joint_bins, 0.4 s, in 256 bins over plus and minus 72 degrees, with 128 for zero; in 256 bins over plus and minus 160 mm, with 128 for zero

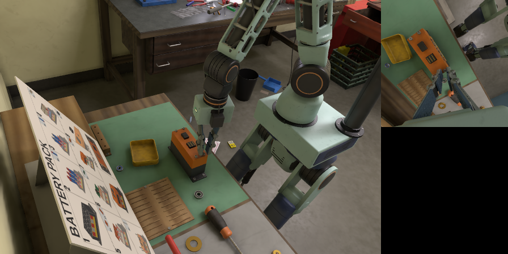R joints 51 15 50 135 -21 36 -59, 354 -33 124, 1 0 -100, -95 30 -1, 14. Torso joints 371. Base. Camera 790 469 795, -44 -60 -67, -85 51 11

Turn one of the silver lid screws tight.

147 137 150 128 111 133 54 26 128 128 128 128
